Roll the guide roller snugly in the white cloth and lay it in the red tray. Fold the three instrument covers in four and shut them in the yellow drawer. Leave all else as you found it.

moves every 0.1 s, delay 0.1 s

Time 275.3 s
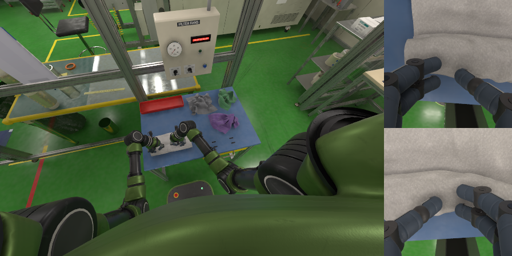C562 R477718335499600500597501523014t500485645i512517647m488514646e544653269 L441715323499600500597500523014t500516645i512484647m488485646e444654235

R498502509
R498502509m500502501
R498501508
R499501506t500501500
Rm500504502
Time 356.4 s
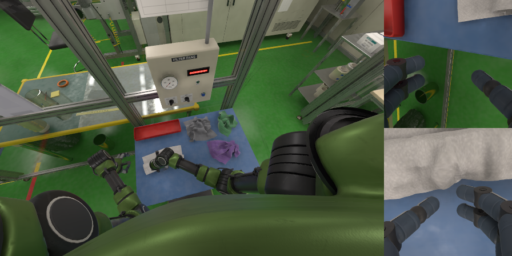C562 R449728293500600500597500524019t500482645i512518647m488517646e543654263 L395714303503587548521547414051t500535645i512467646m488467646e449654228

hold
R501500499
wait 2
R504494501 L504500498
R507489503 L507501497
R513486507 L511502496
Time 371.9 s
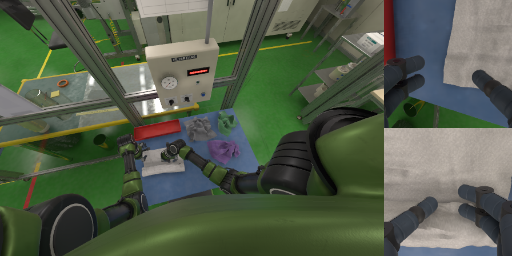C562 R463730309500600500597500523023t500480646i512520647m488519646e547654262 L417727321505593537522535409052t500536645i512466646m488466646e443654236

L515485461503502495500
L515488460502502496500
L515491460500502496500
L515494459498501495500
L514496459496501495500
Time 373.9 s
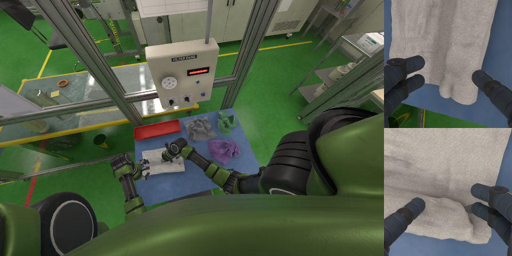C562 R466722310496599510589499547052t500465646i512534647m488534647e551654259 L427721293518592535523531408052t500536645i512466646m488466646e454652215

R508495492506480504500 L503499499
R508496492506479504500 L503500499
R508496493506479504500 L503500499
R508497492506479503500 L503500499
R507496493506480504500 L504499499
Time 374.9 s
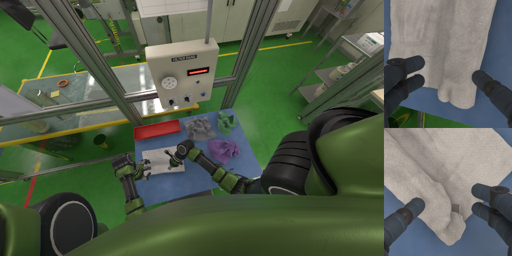C562 R471719304476595520548494588052t500465646i512534647m488534647e558654253 L429721293518592535523531408052t500536645i512466646m488466646e454652214

R501501492506479498500 L504500499499503500500
R500502493506480497500 L503500499499503500500
R499502492506480497500 L503500499499503500500
R498503492506480497500 L503500499499503500500
R498503492506479497500 L504500499499504500500
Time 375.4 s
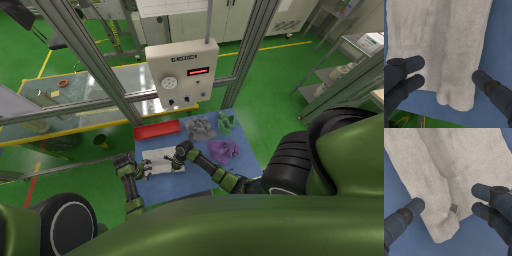C562 R471720301473594520519485597052t500465646i512534647m488534647e557654254 L430721292520592533519529406052t500536645i512466646m488466646e454652214

R498503492506479496500 L504500499499504500500
R498502492506479496500 L504500499499504500500
R498502492505481497500 L503500499498503500500
R499502494503486498500
hold
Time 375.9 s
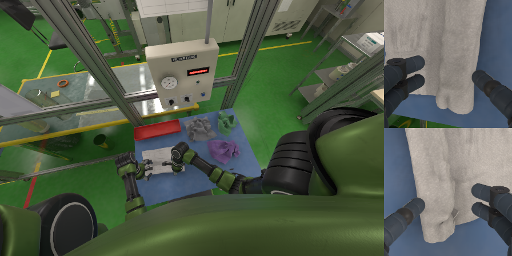C562 R470721298471594520490476597052t500465646i512534647m488534647e555654256 L432721292521593530514527405052t500536645i512466646m488466646e453652215

L501500499
hold
hold
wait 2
Re500497500 Le500497500
R500500499e499492501 Le500493501
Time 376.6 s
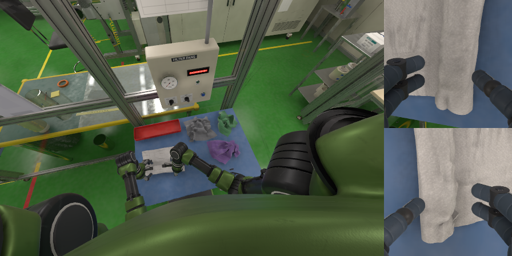C562 R470721298471594519486476596052t500465646i512534647m488534647e555654257 L432721292522593529514527405052t500536645i512466646m488466646e452652215

Re498487501 L500501500e499487502
Re498482502 Le499483503
Re497479502 L501500499e499480504
Re497478502 Le499478503
Re497478502 L501499499e498479504
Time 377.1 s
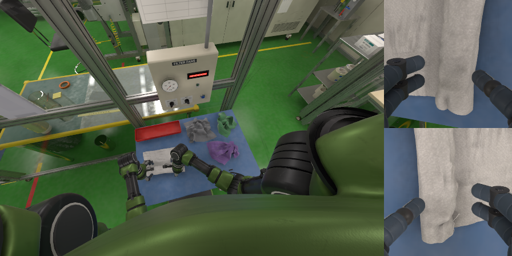C562 R470729298471594519486476596052t500465646i512534647m488534647e554654257 L432729292522593529514527405052t500536645i512466646m488466646e452652216

R501499499e497481502 Le498482504
Re498486501
hold
hold
hold
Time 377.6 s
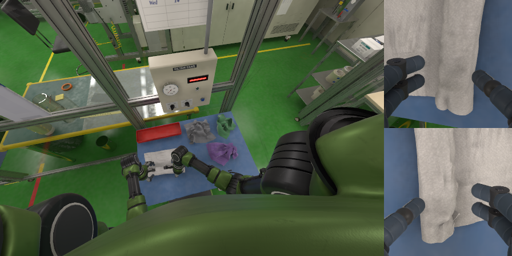C562 R470734298471594519486476596052t500465646i512534647m488534647e553654258 L432734292522593529514527405052t500536645i512466646m488466646e451653217

hold
R500506499501500499500 L501505499
R500513499501500498500 L501512499499500501500
R500519499 L501518500498499502500
R499519499500501498500 L500519500
R499518499500501498500 L500518500498499502500
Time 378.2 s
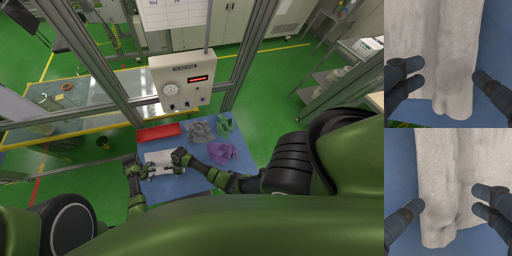C562 R470739298473594520485476596052t500465646i512534647m488534647e551654259 L432739292520594528514525404052t500536645i512466646m488466646e450653219

R500516499 L500516499
R500514499 L501513499
R500512499 L501512499
R500510499 L501510499
R501510499 L501509499
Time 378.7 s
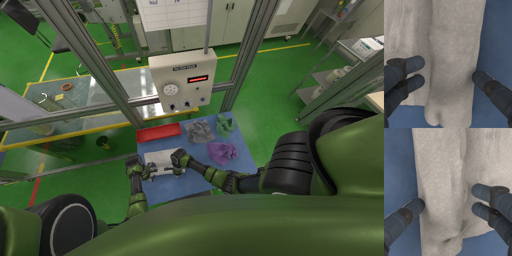C562 R470745298474595520486476596052t500465646i512534647m488534647e549654261 L432745292519594527514525404052t500536645i512466646m488466646e449653221

R501509499 L500508499
R501508500 L500508499
R500505500 L500506500
hold
hold
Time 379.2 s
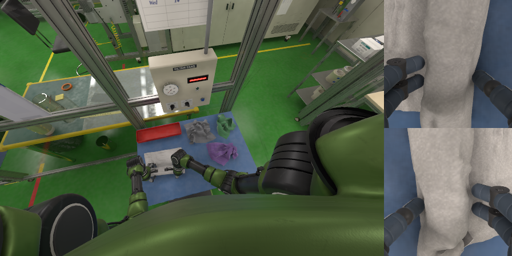C562 R470748298474595520486476596052t500465646i512534647m488534647e547654262 L432748292519594527514525404052t500536645i512466646m488466646e449653222

R501500499
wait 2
Rt500508500i500492500m500492500 Lt500492500i500508500m500508500
Rt500506499i500495499m500495499 Lt500494499i500504499m500504499
Rt500520495i500485497m500485497 Lt500480495i500515497m500515497
Rt500532487i500475492m500475492 Lt500469488i500524493m500525493
Rt500534485i500472491m500474491 Lt500467485i500527491m500527491
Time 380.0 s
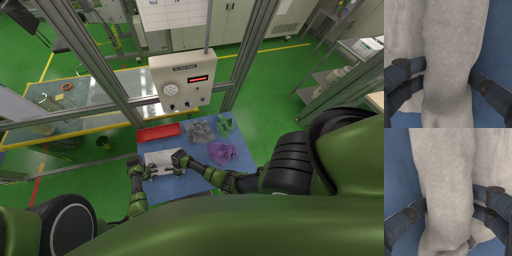C562 R470748298474595520486476596039t500472644i512529646m488528646e547654262 L432748292519594527514525404039t500528644i512472646m488472646e449653222

L501499499t500468486m500527491
hold
hold
hold
hold
hold
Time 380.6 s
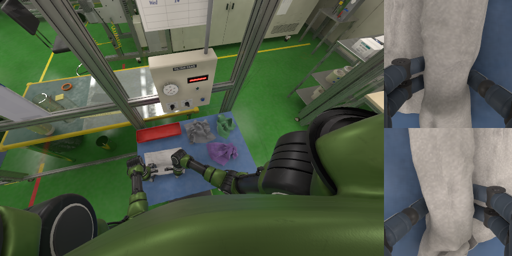C562 R470748298474594520486476596039t500473644i512530646m488528646e548654262 L432748292519594527514525404039t500528644i512472646m488472646e449653222

hold
Rm500473492
Lm500528490
Rm500473491
hold
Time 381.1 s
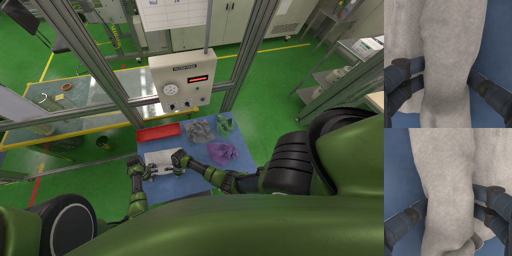C562 R469748298474594520486475596037t500475643i512529646m488529646e547654262 L432748292519594527514525404038t500527643i512472646m488471646e449653222

Rm500472490
R502504498500500499500
R502506498t500528488
hold
hold
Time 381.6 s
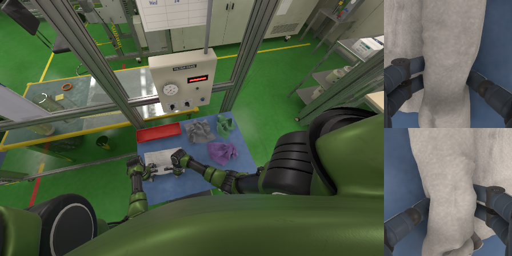C562 R469747298474594521486475596036t500477643i512529646m488531646e548654262 L432748293519594527514525404038t500526643i512471646m488471646e449653223

hold
hold
hold
hold
hold
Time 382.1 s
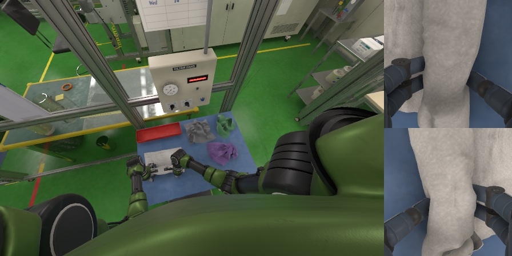C562 R469747298474594521486475596036t500477643i512529646m488531646e548654262 L432748293519594527514525404037t500526643i512472646m488471646e448653223

hold
hold
hold
hold
hold
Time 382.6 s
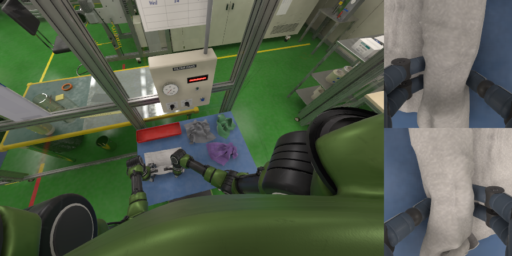C562 R469746298473594521486474596034t500478642i512528646m488531646e548654262 L432748293519594527514525404037t500526643i512471646m488471646e448654223

hold
hold
hold
hold
hold
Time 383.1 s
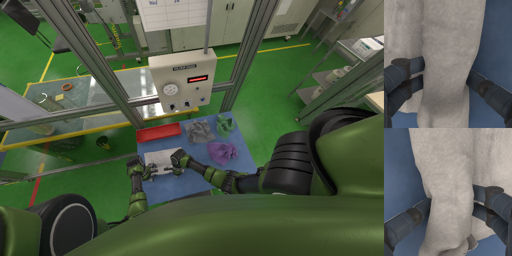C562 R469746298473594522486474596034t500479642i512528646m488531646e548654262 L432748293519594527514525404038t500526643i512471646m488471646e448654223

hold
Ri500473491
Rm500470491
hold
hold
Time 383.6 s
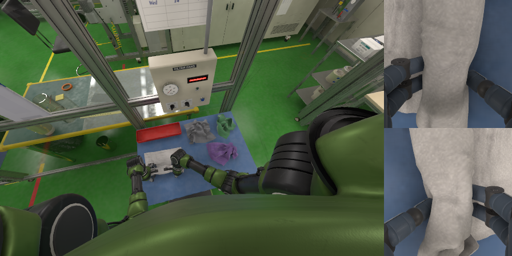C562 R469746298473594522486474596032t500480642i512528646m488530646e548654262 L432748292519594527514525404038t500526643i512471646m488472646e448654223

hold
hold
Rm500470490
hold
hold
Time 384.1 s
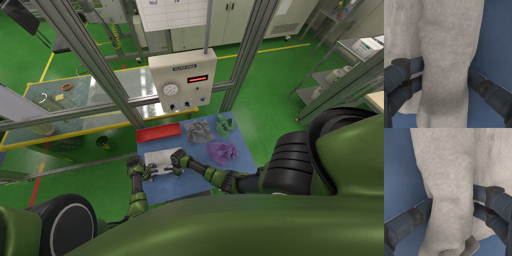C562 R469746298473594521486474596033t500480642i512529646m488531646e548654262 L432748293519594527514525404037t500526643i512471646m488472646e448653223

hold
Ri500471491
hold
hold
hold
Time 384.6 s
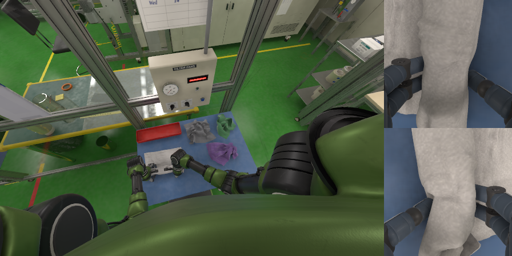C562 R469747298474594521486475596035t500478642i512529646m488531646e548654262 L432748292519594527514525404037t500526643i512471646m488472646e448653223

hold
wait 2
R503504498500499499500 L500496498501499500500
R503501497502499499500 L500493497502499500500
R503498495503499500500 L500491495503499501500
R503496494503499500500 L501491494504499501500
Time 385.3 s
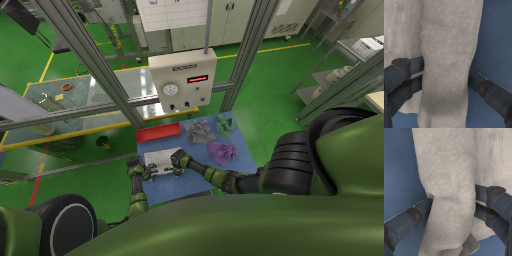C562 R469746298474594522485474595034t500479642i512529646m488530646e549654261 L432747292519594528515526404037t500526643i512472646m488472646e450653220

R504496492503498500500 L502491491504498501500
R505498491503498500500t500521491m500473491 L503492489504498500500
R505502489503497500500t500513496i500482495m500478494 L503494486504497500500i500527491
R506503487503497500500t500504501i500491498m500483495 L504500482503497501500t500483494i500517495m500522493
R506503485503497500500t500498504i500496500m500487497 L505502480503497501500t500492499i500508499m500518496
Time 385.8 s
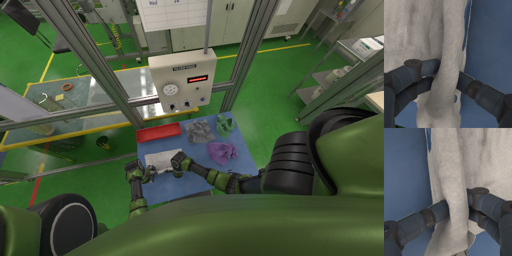C562 R469743295472592527483468593002t500496636i512511642m488520645e553654259 L433743289517592535517532407000t500504635i512492640m488482643e453652213

R507503483503497500500t500495505i500500502m500490499 L505502478503497501500t500500503i500502501m500513498
R507504483503497500500t500492505i500504503m500493500 L506503478503496500500t500504504i500499502m500509499
R506505485503497500500t500492504i500505503m500494500 L505504479502496500500t500508506i500496503m500506501
R505506488499498499500t500493503i500505502m500495500 L504506484499497499500t500513507i500491504m500501502
R503508492495498498500t500493503i500506502m500496500 L503508489494498498500t500511505
